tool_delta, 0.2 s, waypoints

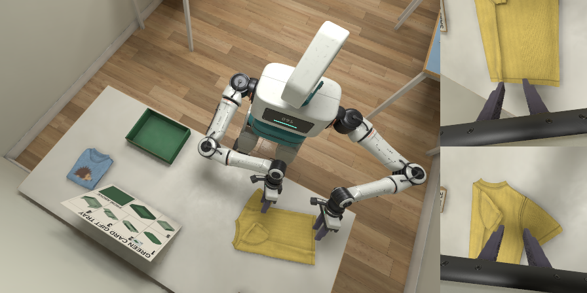R 232 1116 141, -6 90 -42, 14 43 89, 44. L 465 1114 23, -8 88 -47, 14 48 87, 42. Base. Camera 1196, 2 93 36, 100 -3 0

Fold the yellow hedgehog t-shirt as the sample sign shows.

R499535456472499498504 L500535454462500500504 B500500500
